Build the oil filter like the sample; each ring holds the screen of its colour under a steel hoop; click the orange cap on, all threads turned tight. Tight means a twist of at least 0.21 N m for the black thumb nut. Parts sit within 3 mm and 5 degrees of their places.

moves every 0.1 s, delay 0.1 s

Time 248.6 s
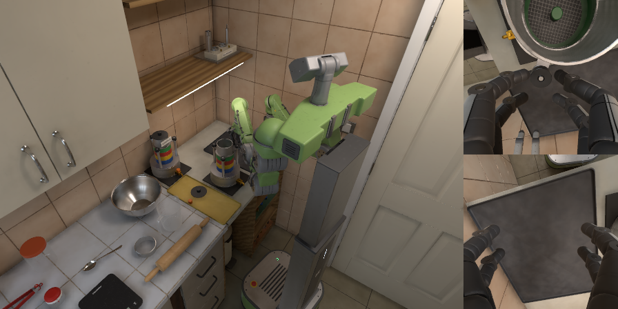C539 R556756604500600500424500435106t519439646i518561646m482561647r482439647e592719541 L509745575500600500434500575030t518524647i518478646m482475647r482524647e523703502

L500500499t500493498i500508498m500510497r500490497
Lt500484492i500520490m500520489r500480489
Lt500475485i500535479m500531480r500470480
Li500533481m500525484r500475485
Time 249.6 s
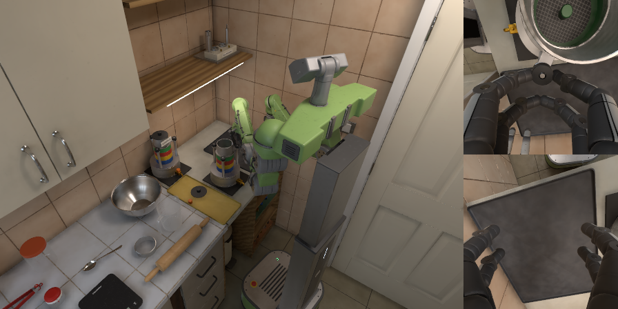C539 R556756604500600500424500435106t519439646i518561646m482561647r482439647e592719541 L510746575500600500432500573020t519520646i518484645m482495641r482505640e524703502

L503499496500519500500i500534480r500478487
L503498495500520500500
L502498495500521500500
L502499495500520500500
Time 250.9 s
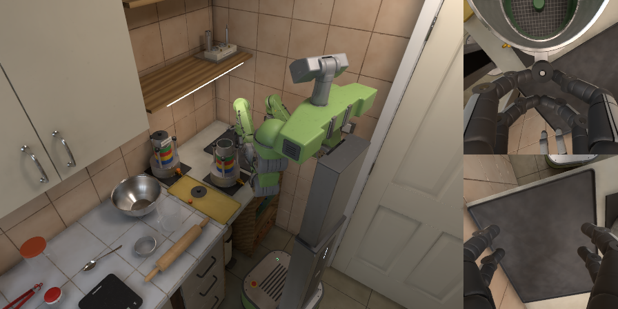C539 R556756604500600500424500435106t519439646i518561646m482561647r482439647e592719541 L511746574500600499465501594023t519521645i518482645m482493641r482507641e524701500

Lt500501500i500499500m500498500r500502500
L499499498t500502500i500498500m500498500r500502500
Li500498500m500498500r500502500
Lt500502499
Lt500500499
Lt500499500i500498500m500491502r500508502
Lt500500501i500497501m500488504r500512504
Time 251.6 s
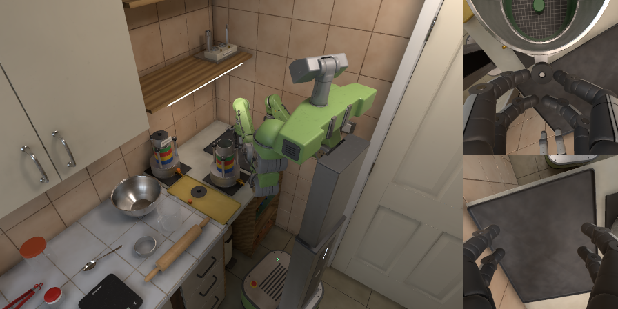C539 R556756604500600500424500435106t519439646i518561646m482561647r482439647e592719541 L511745574500600499465501594028t518523645i518479645m482490641r482510641e524701500

L500499498t500501501i500497501m500488504r500512504
Lt500502501i500497501m500492503r500509503
L500499498501499500500m500495502r500505502
L499499500501491500500t500501501r500503501
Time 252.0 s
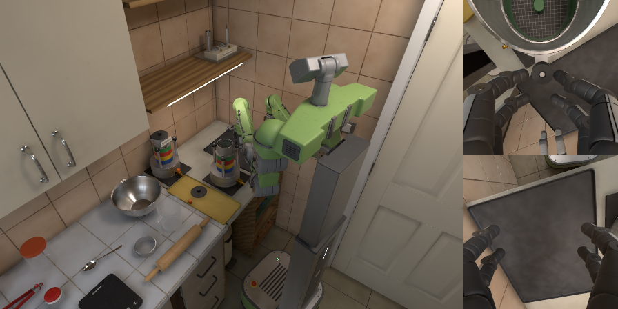C539 R556756604500600500424500435106t519439646i518561646m482561647r482439647e592719541 L511745574500600500464500593033t518524646i518476646m482477646r482523646e524702500

L499499501500483500500r500502501
L498499501500479500500m500499500
L498499501500480500500t500498500i500502500m500503500r500498500
L499500500500487500500t500492500i500508500m500508500r500492500
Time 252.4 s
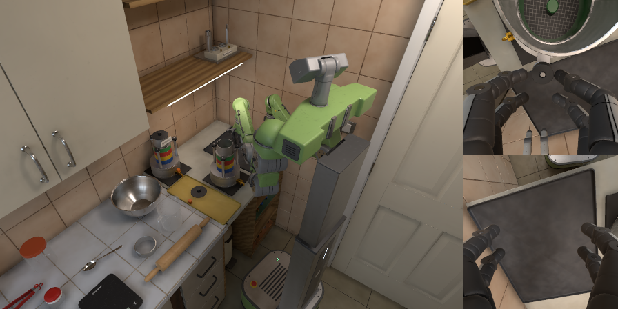C539 R556756604500600500424500435106t519439646i518561646m482561647r482439647e592719541 L510745575500600500441500581033t518524647i518476646m482476647r482524646e524703502

Lt500488500i500511500m500512500r500488500
Lt500497499i500504499m500504499r500496499
Lt500489495i500514494m500514494r500486494
Lt500479489i500529484m500526485r500474485
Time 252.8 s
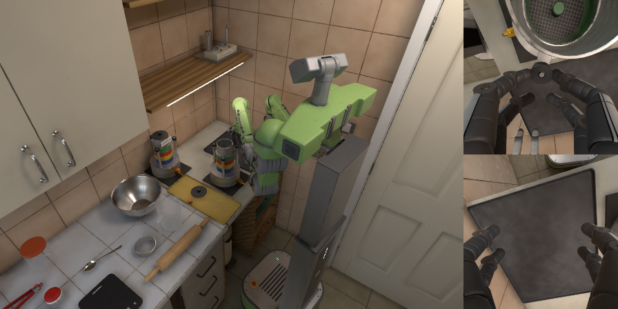C539 R556756605500600500424500435106t519439646i518561646m482561647r482439647e592719541 L510745575500600500438500578023t518520647i518481647m482485646r482516646e524703502

Lt500471485i500537478m500534479r500467479
Li500535479m500524484r500476485
Lt500470484i500538478m500525484r500475485
Lt500470485m500525485
L500499497500502500500
L501499496500509500500
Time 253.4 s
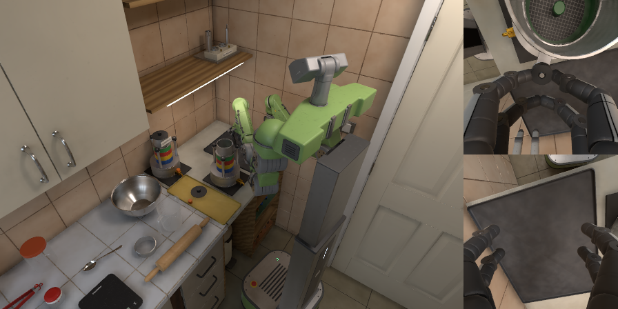C539 R556756605500600500424500435106t519439646i518561646m482561647r482439647e592719541 L510746575500600500438500578019t519519646i518484645m482495641r482505641e524703502

L502499495500517500500
L502499494500522500500
L502499494500524499500
L502499494500524500500
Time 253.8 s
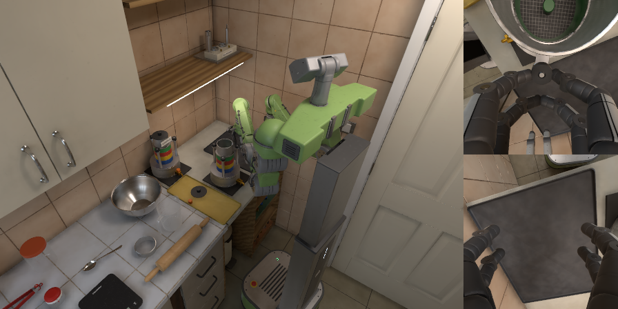C539 R556756605500600500424500435106t519439646i518561646m482561647r482439647e592719541 L510746574500600500458500591019t520519646i518483645m482495641r482505641e524702500

L501499494500524500500
L501499494500524500500
L499499493500524500500
L496499493500524500500
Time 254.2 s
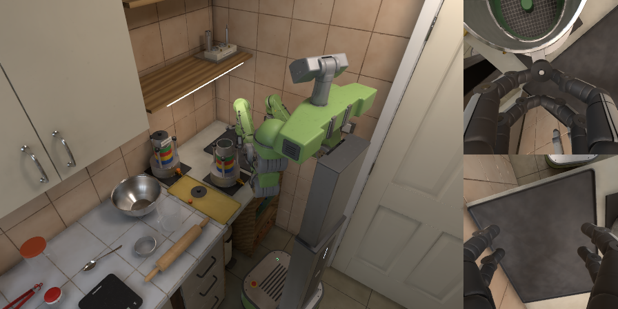C539 R557756605500600500424500435106t519439646i518561646m482561647r482439647e592719541 L512746573500600500490500599016t519517645i518484645m482495641r482505641e525701498

L495499494500522500500
L495499496500514501500
L494499497500506501500
hold
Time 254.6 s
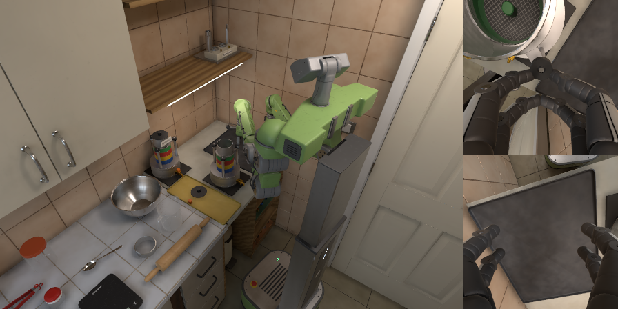C539 R557756604500600500424500435106t519439646i518561646m482561647r482439647e592719541 L513746571501600499514501599012t518514645i518486645m482495641r482505641e525700497

L492499500501501501500
hold
L491498500
Lt501483491i500526485m500520488r500480489
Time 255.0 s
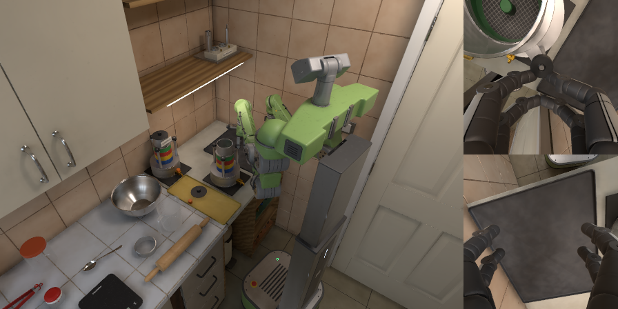C539 R557756604500600500424500435106t519439646i518561646m482561647r482439647e592719541 L513746571501600499515501599008t517512644i518488644m482495641r482505641e525700497

L491498500t500494498i500510497m500507497r500493497
Lt500501500i500500501m500499500r500501500
L492498500t500501500i500499500
L492498500t501501499i500499499m500499500r500501500
L493498500t501501499i500499499m500498500r500501500
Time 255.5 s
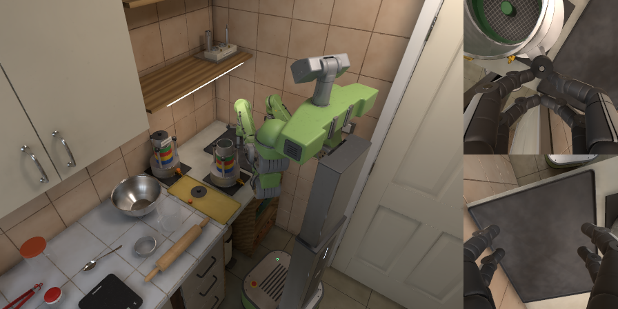C539 R556756604500600500424500435106t519439646i518561646m482561647r482439647e592719541 L513745571501600499515500599015t517515645i518485646m482493642r482507642e525700497

L494497500t501505500i500496499m500492501r500507501
L495493499t502508501i500493500m500487503r500512503e499500503
L497486498t502509501i500493500m500486503r500513503e499497503
L499473498t501506501i500495501m500489503r500511503e499490505
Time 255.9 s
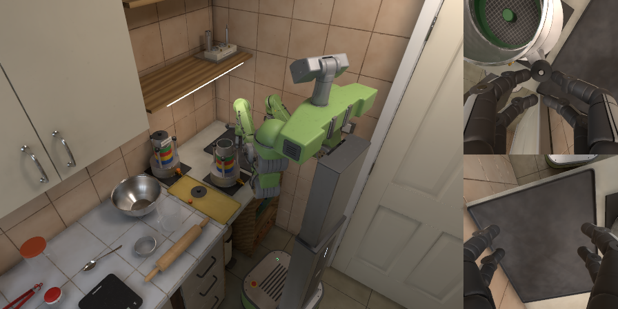C539 R556756604500600500424500435106t519439646i518561646m482561647r482439647e592719541 L511744572500600500515500599026t518521645i518479645m482487643r482513643e524699498

L499460499500499500500t500501501i500498501r500507502e498482509
L494454500500494501500
L486454501501488501500m500498501r500502501
L476461498502479501500
